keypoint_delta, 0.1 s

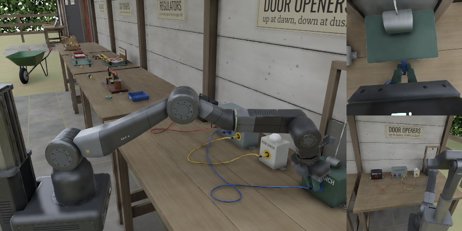R 455 570 784, 34 93 16, 43 0 -91, 13. Base. Camera 630, -1 37 93, 100 2 0

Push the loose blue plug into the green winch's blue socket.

R499500500504500489493500513 B500500500
